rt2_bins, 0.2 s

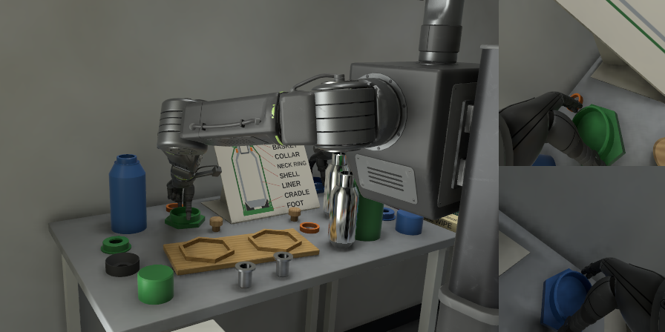R 688 -406 34, 0 0 -100, 97 -26 0, 81, tips 13 -11 103, 20 89 104, 5 90 105, -9 34 56, -18 32 50. L 672 113 34, 0 0 -100, -92 38 0, 81, tips 13 11 103, 20 -89 104, 5 -90 105, -8 -34 56, -18 -32 50. Base. Camera -421 786 501, 75 -61 -26, -62 -78 3

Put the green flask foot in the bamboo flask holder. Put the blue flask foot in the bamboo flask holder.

0 128 128 127 128 128 128 40 128 137 129 128 117 129 128 119 128 128 128 128 128 128 128 128 128 126 128 128 128 40 128 119 129 128 139 129 128 137 128 128 128 128 128 128 128 128 128 128
